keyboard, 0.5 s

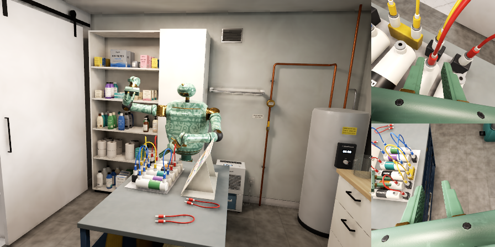R -427 155 1836, -2 67 -74, -100 -7 -4, 28. L -155 522 1625, -79 61 -7, -10 -1 100, 28. Base. Camera 642, 1 17 98, 100 -4 0

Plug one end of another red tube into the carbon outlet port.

L> d5 r50 w16 k1 e4 j1
